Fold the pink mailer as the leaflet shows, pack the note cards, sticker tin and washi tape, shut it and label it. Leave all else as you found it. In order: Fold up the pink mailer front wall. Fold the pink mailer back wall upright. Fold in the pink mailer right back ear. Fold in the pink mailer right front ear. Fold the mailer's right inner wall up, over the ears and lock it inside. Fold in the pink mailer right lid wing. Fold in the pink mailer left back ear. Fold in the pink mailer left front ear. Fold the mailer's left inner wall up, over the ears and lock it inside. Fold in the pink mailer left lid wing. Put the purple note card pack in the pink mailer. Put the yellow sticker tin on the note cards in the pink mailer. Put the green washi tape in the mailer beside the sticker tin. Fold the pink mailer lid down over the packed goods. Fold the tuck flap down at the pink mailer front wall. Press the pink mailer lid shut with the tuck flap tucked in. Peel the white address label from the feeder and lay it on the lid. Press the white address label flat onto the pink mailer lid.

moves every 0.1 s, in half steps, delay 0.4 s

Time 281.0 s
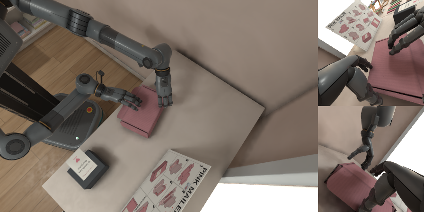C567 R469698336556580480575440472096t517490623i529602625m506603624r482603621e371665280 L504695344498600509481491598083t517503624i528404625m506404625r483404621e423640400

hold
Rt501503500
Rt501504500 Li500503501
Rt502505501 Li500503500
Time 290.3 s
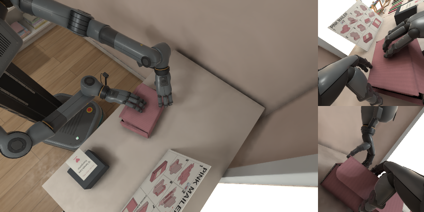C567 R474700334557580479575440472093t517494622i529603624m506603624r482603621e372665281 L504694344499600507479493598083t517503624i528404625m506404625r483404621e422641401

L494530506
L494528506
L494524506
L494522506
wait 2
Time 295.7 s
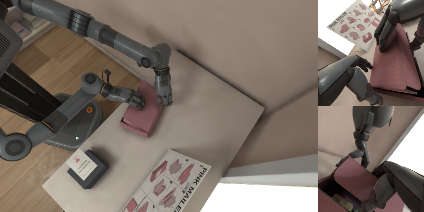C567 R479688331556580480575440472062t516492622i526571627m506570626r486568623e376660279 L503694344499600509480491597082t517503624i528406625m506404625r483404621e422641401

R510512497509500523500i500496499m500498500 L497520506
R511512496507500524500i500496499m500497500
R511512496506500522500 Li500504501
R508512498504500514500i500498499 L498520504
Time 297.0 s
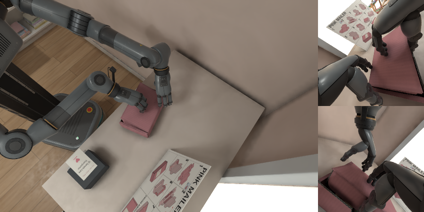C567 R480692331527596491590472468055t516491622i525561625m506564625r486563621e379658281 L503694345499600509480491597082t517503624i528405625m506404625r483404621e422641402

R493510504506500518500t500502500i500501500e506492503
R490510506507500517500t500502500i500498499m500499500
R487510505506500515500
R486512508504500514500
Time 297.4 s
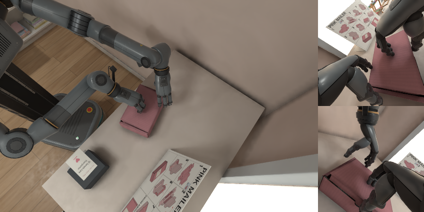C567 R477694332515599495592484465045t516496623i524556624m506560624r486563621e380658282 L503694345498600509480491598082t517503624i528405625m506404625r483404621e422641402

Li500501501
R500504500i500499500
hold
Li500501500
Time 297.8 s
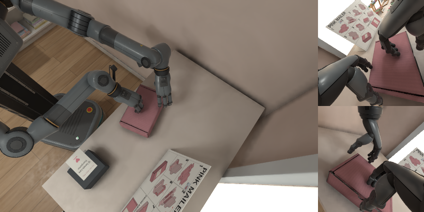C567 R474696333504600499594496465042t516498623i524555623m506559624r486563621e380657283 L503695345498600509480490598082t517503624i528405625m506404625r483404621e422641401

R502504499501500502500
R498504501503500505500
R497506502501500506500 Li500501500
R498506501 Li500501500
R502504499501500502500 L499520503i500500499
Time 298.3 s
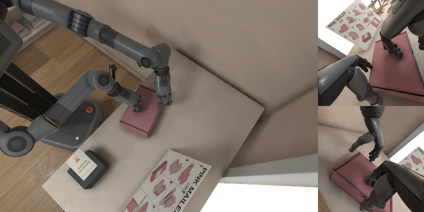C567 R473696334503600499594497465041t516498623i524554623m506559624r486563621e380657283 L503695345498600509480490598082t517503624i528405625m506404625r483404621e422641401

Li500499500
Li500500501
Li500500501
hold
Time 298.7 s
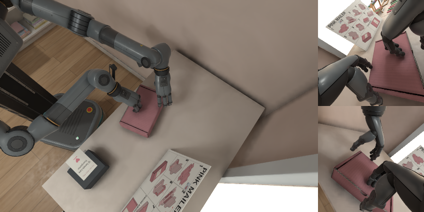C567 R472697334500600500594500465041t516498623i524554623m506559624r486563621e380657283 L503695345498600509480490598082t517503624i528404624m506404625r483404621e422641401

R501502497
hold
Li500499500
hold
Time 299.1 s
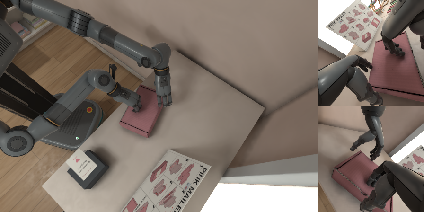C567 R472697334500600500594500465041t516498623i524554623m506559624r486563621e380657283 L503695345498600509480491598082t517503624i528404625m506404625r483404621e422641401

hold
R503504501
R503508501
R503510498
R503510498
R503510498
Li500498499
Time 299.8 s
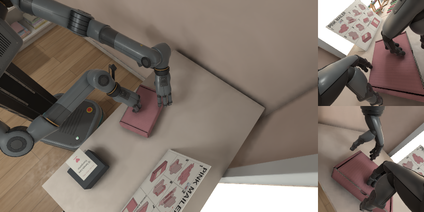C567 R472697334500600500594500465041t516498623i524554623m506559624r486563621e380658283 L503695345498600509480491598082t517503624i528404625m506404625r483404621e422641401

R502510499
hold
hold
R499490498 L498502501
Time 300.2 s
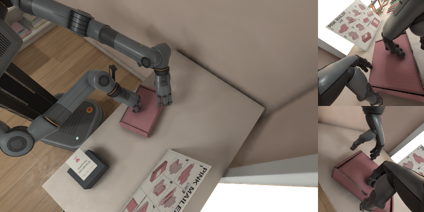C567 R472698334500600500594500465041t516498623i524554623m506558623r486563621e380658283 L503695345498600509480490598083t517503624i528404625m506404625r483404621e422641401

R496470498 L500486500
R495456496 L502470499
R494456497 L499462498i500501501
R495472499 L497474499
R498492501
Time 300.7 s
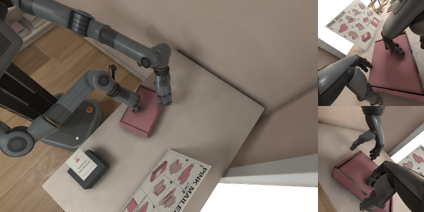C567 R472695333500600500594500465041t516498623i524554623m506559624r486563621e380657282 L503694345497599511480489597083t517503624i528402624m506404625r483404621e422641402

Li500501500
hold
hold
hold
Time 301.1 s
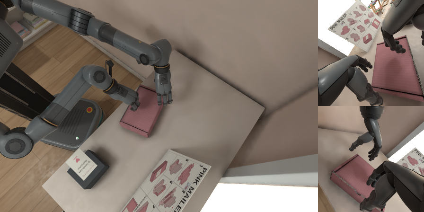C567 R471689333500600500594500465041t516498623i524554623m506559624r486563621e381656281 L503688345498599512480488597083t517503624i528403625m506404625r483404621e423640402

R498498501
R497498502 L498498501
R497498502
hold
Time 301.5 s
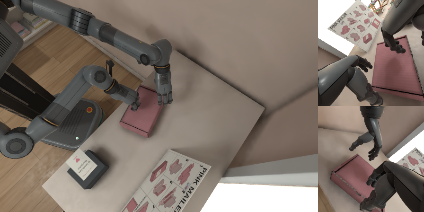C567 R471689333500600500594500465041t516498623i524554623m506559624r486563621e381656282 L503689345498599512480488597083t517503624i528404625m506404625r483404621e423640402

hold
hold
Ri500502501
Rt500497500i501514504m500507502r500496498
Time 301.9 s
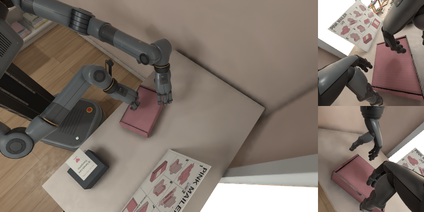C567 R470688334500600500594500465041t516498623i524554623m506559624r486563621e381656282 L503688345498599512480488597083t517503624i528404625m506404625r483404621e423640403

Rt500494500i503532505m500522504r501483486
Rt501491499i503536502m500532503r501478468
Rt501493498i503532497m500539498r501483454
Ri502523496m500527497r500495463
Rm500515497r500499483
Rr500500495
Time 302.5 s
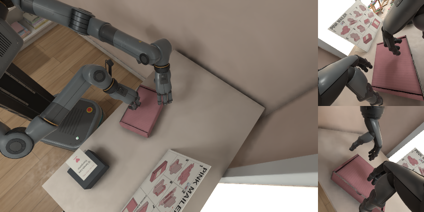C567 R470688334500600500594501465073t516492623i527583628m506579628r487545605e381656282 L503688345498599512480488597083t517503624i528404625m506404625r483404621e423640403

Rr500501497
hold
R490500492498500497500t500511502i499491501m500496500
R458502469493504483500t500517502i499486501m500491500 L497494502
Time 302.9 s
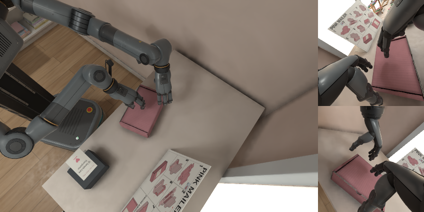C567 R470688334500600500594501465096t516488621i529606623m506606625r487539570e381656282 L503688345498599512480488597083t517503624i528404625m506404625r483404621e423640403

R429504447490508471500t500518502i499485501m500488500e431528429 L495490503503498501500
R417506438490508467500t500514500i499487500m500488500 L494488506503496501500
R416506436488506468500t500512500i499487500m500488500 L494488506
R418508439487508470500t500512500i499488500m500488500 L497490506503498501500
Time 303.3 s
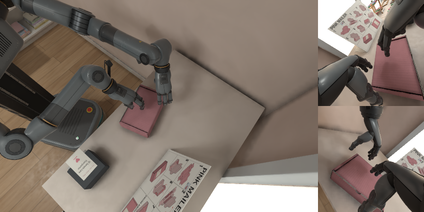C567 R467689331505600498593495464086t517497623i528597624m506602625r487541567e377658278 L503688345498599512480488597083t517503624i528404625m506404625r483404621e423641403

R420508443487508470500t500512500i499488500m500488500 L499490505503498501500
R419508441486508469500t500509500i500495500m500488500e412494445 L496490505503498501500
R416508440484510470500t500502500i500495500m500488500e418488451 L493490504503498501500
R417510442484512472500t500502500i500497500m500495500e422486462 L495492503503498501500
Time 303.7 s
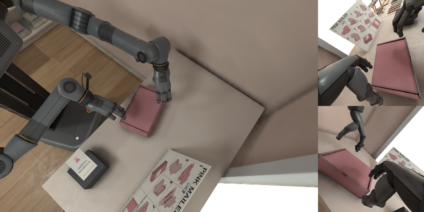C567 R450690316529595488586469461053t517514624i527580625m506587625r487541567e357663262 L501686346497599514478485597083t517503624i528404625m506404625r483404621e423641405

R418512444484514472500t500498500i500499500e426486469 L496494505503498501500
R421512444482514473500t501508499i500497500m500497499r500500499e433484477 L497494506504498500500
R422514446480514474500t500501500i500499500m500497500r500499500e440486482 L497496506505496501500
R420514447479516473500t501508498i500496499m500495499r500500499e446486488 L496496505504496502500
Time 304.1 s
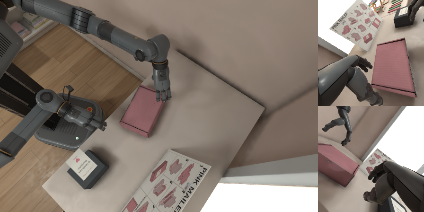C567 R432691303548584475574446460035t517521624i526572625m506573625r487541567e339661252 L500684347496599516477483596083t517503624i528404625m506404625r483404621e423642406

R423514448480516474500t500498500i500501500m500499500r500500501e453488491 L495496503504498502500
R423514448480516474500i500501500m500501500 L496496505505498501500
R431514454484514477500 L498496504
R461506474490508487500e472500503 L498496501
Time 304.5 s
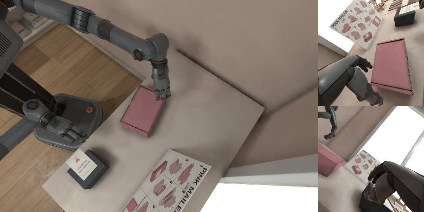C567 R415693291560568459556427462028t517525623i526570624m506570624r487540566e325658247 L500683349495598519475480595083t517503624i528404625m506404625r483404621e423642407

R489502493
Rr500500499
hold
hold
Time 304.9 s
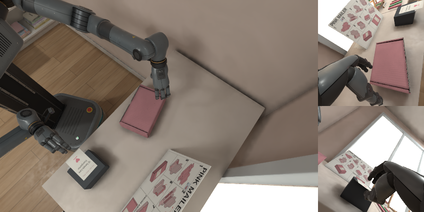C567 R402695282566553446541415466031t517523623i526571624m506571624r487540567e317656246 L499682349494597522474478594083t517503624i528404625m506404625r483404621e423641407

hold
R501500497
hold
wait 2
R515506489
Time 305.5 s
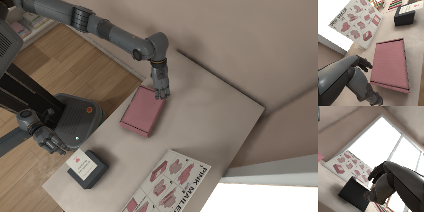C567 R402695282565553446541415467031t517523623i526571624m506571624r487540566e316656247 L499682349494597522474478594083t517503624i528404625m506404625r483404621e423642407

R527514479
R531514477
R529510478
R526506480
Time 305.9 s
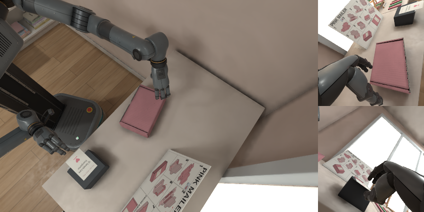C567 R402695281565553446541415467031t517523623i526571624m506571624r487540566e317656246 L499682349494597522474478594083t517503624i528404625m506404625r483404621e423642407

R519502484
R511500491
hold
hold
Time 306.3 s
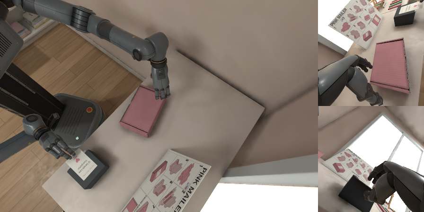C567 R409698276565553446541415467031t517523623i526571624m506571624r487540566e319656246 L499682349494597522474478594083t517503624i528404625m506404625r483404621e423642407

hold
hold
Rt500502500i500498500m500498500
Rt500504500i500496500m500496500
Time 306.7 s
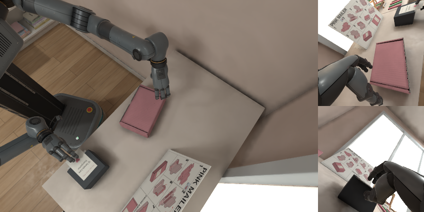C567 R411698274565553446541415467031t517523623i526571624m506571624r487540566e319656246 L499682349494597522474478594083t517503624i528404625m506404625r483404621e423642407

Rm500496500
Rt500504500i500496500m500496500
Rt500503500i500496500m500496500
Rt500503500i500496500m500496500
Rt500503500i500496500m500496500
Rt500503500i500496500m500496500
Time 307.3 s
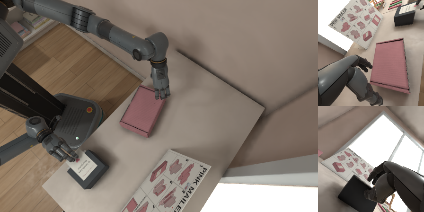C567 R411698274565553446541415467023t517527623i525567624m506566624r487540566e319656246 L499682349494597522474478594083t517503624i528404625m506404625r483404621e423642407

Rt500503500i500496500m500496500
Rt500503500i500496500m500496500
Rt500504500i500496500m500496500
Ri500496500m500495500
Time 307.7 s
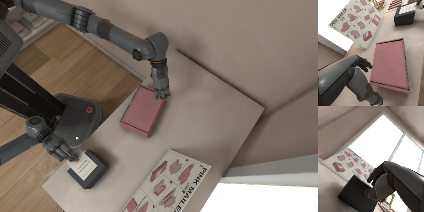C567 R411698274565553446541415467014t517531623i525562624m506561624r487540566e319656246 L499682349494597522474478594083t517503624i528404625m506404625r483404621e423642407

Rt500504500i500495500m500495500
Rt500504500i500495500m500501500
Rt500505500i500499500m500501500
Rt500503499i500498499m500497499
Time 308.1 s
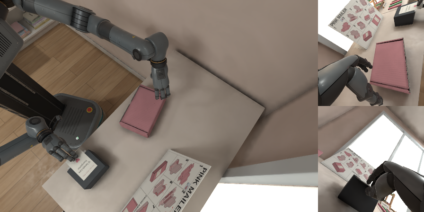C567 R411698274565553446541415467005t517535623i524557625m506556625r487540566e319656246 L499682349494597522474478594083t517503624i528404625m506404625r483404621e423642407

Rt501508497i500494498m500494498r500500498
Rt501513495i499490496m500491496r500500497
Rt501515494m500491496r500500497
Rt501513495i499491496r500500497
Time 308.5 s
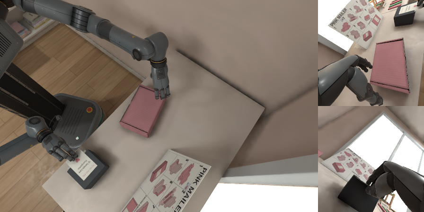C567 R411698275565553446541415467003t517537624i524556625m506556625r487540566e319656246 L499682349494597521474478594083t517503624i528404625m506404625r483404621e423642407

Rr500500497
Rm500491496r500500497
Rt502511497r500500497 L500500500
R499504498
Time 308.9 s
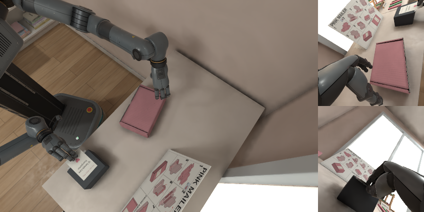C567 R411697274566552446540415467000t517539622i524554625m506555625r487540563e319656246 L499682349494597521474478594083t517503624i528404625m506404625r483404621e423642407

R501494497r500501498
R504484495
R508474493
R511468491t501510496r500501498 L500500500
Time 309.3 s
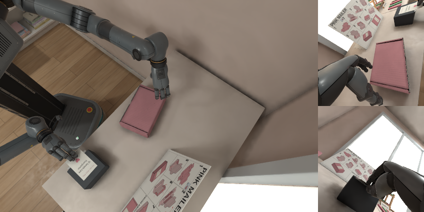C567 R411697274566552446540415467000t517540623i524554624m506555625r487540559e319656246 L499682349494597521474478594083t517503624i528404625m506404625r483404621e423642407

R513464490t501510496i499491497e506478487
R513464487e508476486
R513464487
R515464489
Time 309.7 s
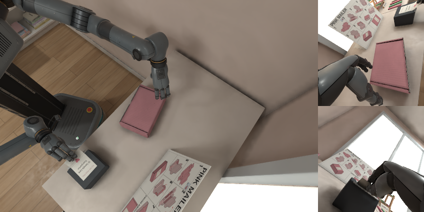C567 R412692273565553446541415467000t517541622i524553624m506553624r487542557e319653244 L499682349494597522474478594083t517503624i528404625m506404625r483404621e423642408

R513462490
R511460491
R506456494
R500452500
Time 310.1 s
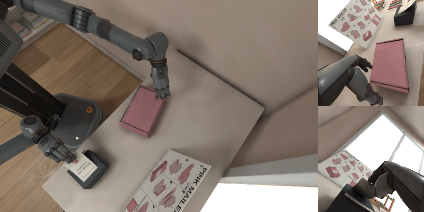C567 R415684271565553446541415466000t517540622i524552624m506552624r486542556e320648241 L499682349494597522474478594083t517503624i528404625m506404625r483404621e423642408

R497468502
R498490501499500498500
R500500500
hold
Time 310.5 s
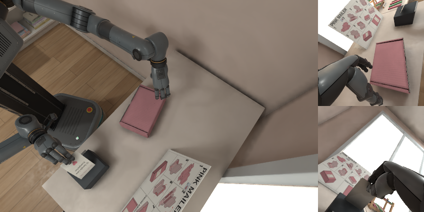C567 R417674270565553446541415466000t517540622i524552624m506552624r486542556e320644239 L499682349494597522474478594083t517503624i528404625m506404625r483404621e423641408

R505500504
R525500527500496500500e527520507
R547500549500494500500e548540518
R560500558500492500500e555548526
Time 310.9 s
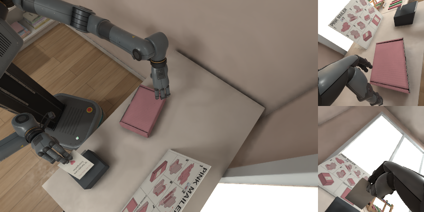C567 R417673270566553446541415467000t517540622i524552624m506552624r486542556e320643239 L499682349494597522474478594083t517503624i528404625m506404625r483404621e423641408

R562502561500492500500e555548530
R559500561500492500500e556542532
R555498558500492500500e556534532
R555500558500492500500e554528533
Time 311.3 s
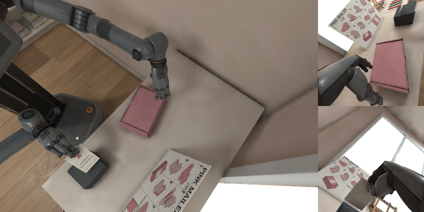C567 R425673278568552448542415468000t517540622i524552624m506552624r486542556e328651242 L499682349494597522474478594083t517503624i528404625m506404625r483404621e423642408

R557502557500492500500e554524536
R556502555501492502500e551520535
R552500553501492502500e548516534
R548500551502492499500
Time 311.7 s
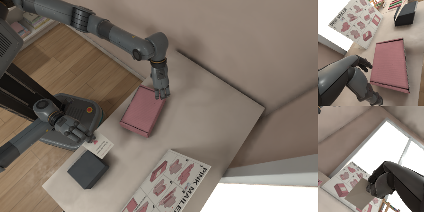C567 R439673291570552452543415471000t517540622i524552624m506552624r486542556e341659250 L499682349494597522474478594083t517503624i528404625m506404625r483404621e423642408

R547500549502492499500
R548500546500492500500
R548502546500492500500
R546502547500492500500e544500535
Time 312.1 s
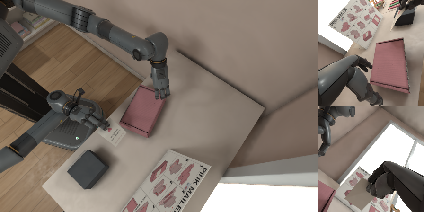C567 R451674303573553456545415473000t517540622i524552624m506552624r486542556e352663259 L499682349494597522474478594083t517503624i528404625m506404625r483404621e423642408

R546500547500492500500e544496535
R546500547500494500500e538498538
R546502547500494500500e538498540
R546500547500492500500
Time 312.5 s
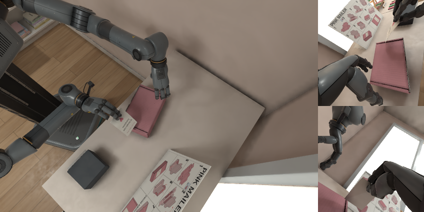C567 R461674314575553460547415475000t517540622i524552624m506552624r486542556e361664267 L499682349494597522474478594083t517503624i528404625m506404625r483404621e423642408

R543500542500492500500
R524500525
R507500508
hold
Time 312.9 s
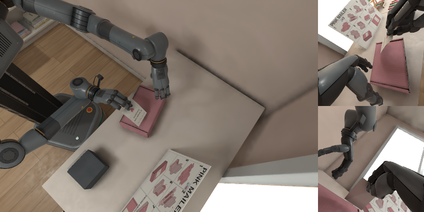C567 R472674324577553463548415478000t517540622i524552624m506552624r486542556e370664276 L499682349494597522474478594083t517503624i528404625m506404625r483404621e423642408

hold
R510504497500498500500
R518510494500496500500
R518512494
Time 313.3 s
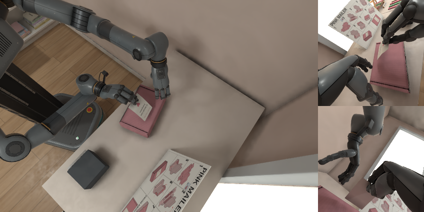C567 R476675328577553465548415479000t517540622i524552624m506552624r486542556e372664279 L499682349494597522474478594083t517503624i528404625m506404625r483404621e423642408

R512512497500496500500
R504512500
R497514502 L499500498
R488518507 L493502492
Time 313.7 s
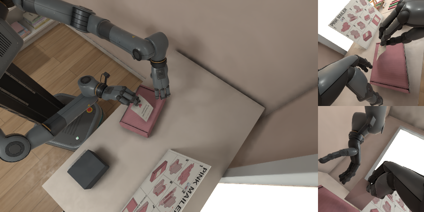C567 R478676327578553466549415480000t517540622i524552624m506552624r486542556e373663279 L499682349494597522474478594083t517503624i528404625m506404625r483404621e423642408

R482522508 L487504482
R479524508 L485506474
R479526508 L483510468
R482524508e495504503 L482512466
